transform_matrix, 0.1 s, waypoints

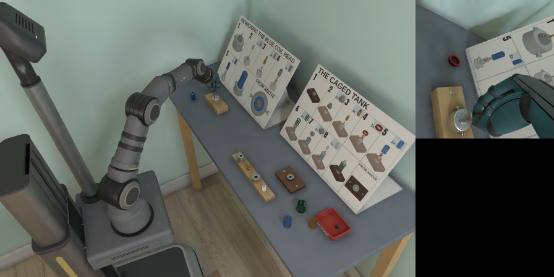R 510 405 899, 8 -6 -100, 74 68 2, 1, tips 12 33 104, 20 46 105, 5 45 104. Base. Camera 192 -771 1852, 15 69 -71, 94 -32 -10
matrix: -0.671 0.737 0.079 0.510 0.735 0.675 -0.061 0.405 -0.098 0.017 -0.995 0.899; gripper: 0.001; thumb: 0.012 0.033 0.104; index: 0.020 0.046 0.105; middle: 0.005 0.045 0.104
base: 0.000 0.000 0.000

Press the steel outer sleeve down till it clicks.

matrix: -0.672 0.737 0.066 0.509 0.734 0.676 -0.064 0.405 -0.092 0.006 -0.996 0.884; gripper: 0.000; thumb: 0.013 0.033 0.104; index: 0.020 0.045 0.105; middle: 0.005 0.047 0.104
base: 0.000 -0.001 0.001
